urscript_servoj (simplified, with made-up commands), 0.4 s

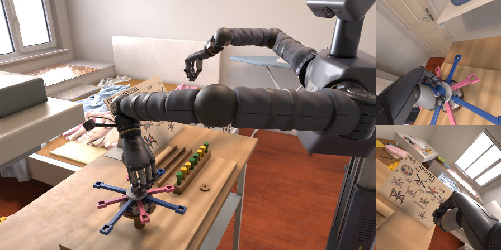R joints 119 67 -106 118 66 -72 64, 546 -307 1147, 14 -2 -99, 98 -17 14, 0, tips 14 39 123, 22 48 125, 4 50 125, -12 51 122, -28 53 109. L joints 99 23 -116 59 96 -110 157, 595 294 1002, 0 0 -100, 60 -80 0, 24, tips 15 -28 124, 21 -67 125, 4 -67 125, -13 -62 122, -28 -65 109. Torso joints 729. Base. Camera 328 914 1486, 17 -89 -41, -98 -19 0
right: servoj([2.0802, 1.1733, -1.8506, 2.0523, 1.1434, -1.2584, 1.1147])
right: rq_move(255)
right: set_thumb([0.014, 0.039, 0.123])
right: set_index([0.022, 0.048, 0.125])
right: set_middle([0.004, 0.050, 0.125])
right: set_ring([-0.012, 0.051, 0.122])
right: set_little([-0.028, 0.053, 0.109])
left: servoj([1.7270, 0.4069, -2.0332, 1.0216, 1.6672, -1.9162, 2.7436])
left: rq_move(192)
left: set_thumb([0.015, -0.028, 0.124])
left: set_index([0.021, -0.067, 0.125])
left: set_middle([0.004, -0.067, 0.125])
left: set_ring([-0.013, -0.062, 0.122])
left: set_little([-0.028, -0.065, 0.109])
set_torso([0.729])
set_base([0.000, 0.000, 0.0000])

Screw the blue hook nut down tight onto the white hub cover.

right: servoj([2.0809, 1.1711, -1.8500, 2.0515, 1.1445, -1.2600, 1.1150])
right: set_thumb([0.015, 0.043, 0.122])
right: set_index([0.022, 0.051, 0.125])
right: set_ring([-0.012, 0.052, 0.122])
left: servoj([1.8205, 0.5250, -2.0901, 1.3831, 1.4378, -1.7258, 2.4221])
left: rq_move(237)
left: set_thumb([0.015, -0.040, 0.121])
left: set_index([0.021, -0.060, 0.123])
left: set_middle([0.004, -0.062, 0.123])
left: set_ring([-0.013, -0.061, 0.122])
left: set_little([-0.028, -0.063, 0.109])
